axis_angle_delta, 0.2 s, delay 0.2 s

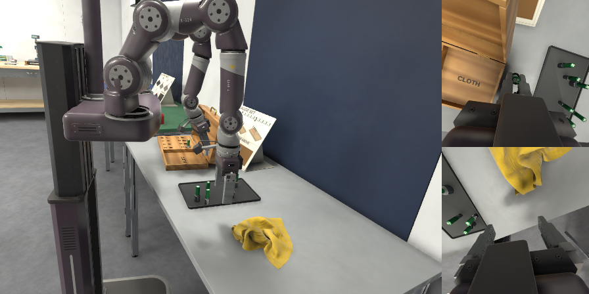R 338 -268 152, -1 0 -100, 1 -100 0, 94. L 365 177 142, 40 10 -91, 25 -97 1, 15. Base. Camera 128 -992 562, 24 91 -34, 97 -22 9

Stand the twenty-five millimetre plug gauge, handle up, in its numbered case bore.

right position: 0.0 0.0 0.0; rotation: -0.91 -0.40 -0.12 0.1
left position: -2.0 11.7 0.1; rotation: 0.07 0.01 1.00 10.6; gripper: 0.0
